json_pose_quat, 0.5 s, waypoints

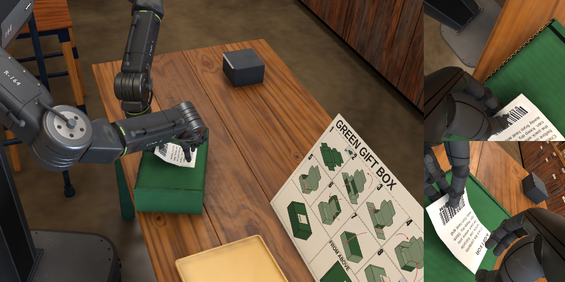R 502 -33 908, 6 0 -100, -1 100 0, 25, tips 13 20 104, 20 58 105, 5 58 105, -8 34 56, -18 33 50. L 419 0 894, 70 1 -72, 72 1 70, 0, tips 13 -34 104, 20 -42 105, 6 -42 104, -9 -36 47, -18 -35 43. Base. Camera 604 -988 1759, -4 76 -64, 100 7 3
{"right": {"position": [0.502, -0.033, 0.908], "rotation": [0.033, -0.006, 0.999, 0.001], "gripper": 0.025, "thumb": [0.013, 0.020, 0.104], "index": [0.020, 0.058, 0.105], "middle": [0.005, 0.058, 0.105], "ring": [-0.008, 0.034, 0.056], "little": [-0.018, 0.033, 0.050]}, "left": {"position": [0.419, 0.000, 0.894], "rotation": [0.264, 0.648, 0.662, 0.269], "gripper": 0.000, "thumb": [0.013, -0.034, 0.104], "index": [0.020, -0.042, 0.105], "middle": [0.006, -0.042, 0.104], "ring": [-0.009, -0.036, 0.047], "little": [-0.018, -0.035, 0.043]}, "base": [0.000, 0.000, 0.000]}

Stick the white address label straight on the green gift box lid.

{"right": {"position": [0.498, 0.002, 0.900], "rotation": [0.034, -0.006, 0.999, 0.002], "gripper": 0.026, "thumb": [0.012, 0.021, 0.104], "middle": [0.005, 0.059, 0.105]}, "left": {"position": [0.418, 0.001, 0.892], "thumb": [0.016, -0.051, 0.097], "index": [0.017, -0.032, 0.100], "middle": [0.005, -0.035, 0.100]}, "base": [0.000, 0.000, -0.001]}
